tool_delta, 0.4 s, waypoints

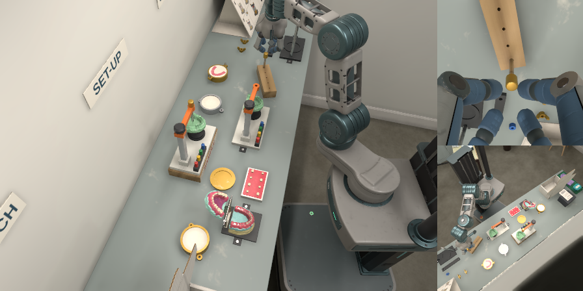R 187 788 1029, 3 97 26, -63 -18 75, 31, tips 0 -25 157, 25 0 158, 0 25 157, -25 0 157. Base. Camera 947, 0 82 58, 100 0 0

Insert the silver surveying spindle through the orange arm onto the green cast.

R501502541500500500501t500500500i501500500m500500501r500500501 B500500500
